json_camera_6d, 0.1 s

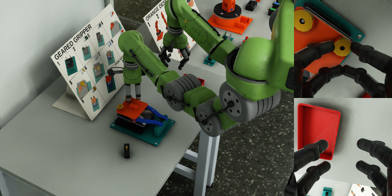R 110 -141 1864, 0 75 67, -96 -17 20, 39, tips 18 -28 147, 18 27 147, -18 27 147, -18 -27 147. L -54 -8 1784, 1 74 67, -7 -67 74, 19, tips 18 16 146, 18 -19 146, -18 -6 141, -18 6 141. Base. Camera 2130, 0 -74 -67
{"right": {"position": [0.110, -0.141, 1.864], "rotation": [-0.267, 0.644, -0.717, -0.964, -0.174, 0.202], "gripper": 0.039, "thumb": [0.018, -0.028, 0.147], "index": [0.018, 0.027, 0.147], "middle": [-0.018, 0.027, 0.147], "ring": [-0.018, -0.027, 0.147]}, "left": {"position": [-0.054, -0.008, 1.784], "rotation": [-0.997, 0.055, -0.049, -0.074, -0.667, 0.742], "gripper": 0.019, "thumb": [0.018, 0.016, 0.146], "index": [0.018, -0.019, 0.146], "middle": [-0.018, -0.006, 0.141], "ring": [-0.018, 0.006, 0.141]}, "base": [0.000, 0.000, 0.000]}

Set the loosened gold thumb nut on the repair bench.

{"right": {"position": [0.110, -0.141, 1.863], "rotation": [-0.267, 0.644, -0.717, -0.964, -0.174, 0.202], "gripper": 0.040, "thumb": [0.018, -0.028, 0.147], "index": [0.018, 0.028, 0.147], "middle": [-0.018, 0.028, 0.147], "ring": [-0.018, -0.028, 0.147]}, "left": {"position": [-0.053, -0.009, 1.783], "rotation": [-0.997, 0.055, -0.050, -0.074, -0.667, 0.741], "gripper": 0.005, "thumb": [0.019, 0.009, 0.144], "index": [0.018, -0.007, 0.142], "middle": [-0.018, -0.006, 0.144], "ring": [-0.018, 0.005, 0.143]}, "base": [0.000, 0.000, 0.000]}
